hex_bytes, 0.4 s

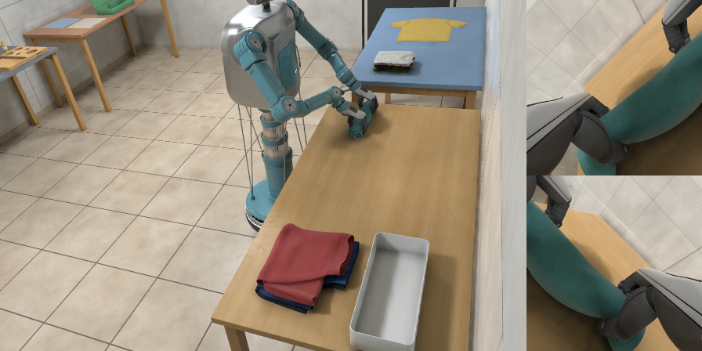R 305 1153 1877, 8 100 -3, 92 -8 -38, 25, tips 15 18 125, 21 60 125, 4 57 126. L 381 1153 2045, 8 100 -3, -92 9 39, 23, tips 16 -19 125, 21 -56 126, 4 -57 125. Base. Camera 1971, -8 58 81, 99 13 0

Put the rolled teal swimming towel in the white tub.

7FF803804800800800EA88048377F57FB7E37F47FF7C07FF800800800800800800EC48018108008008008007FE820809800800800
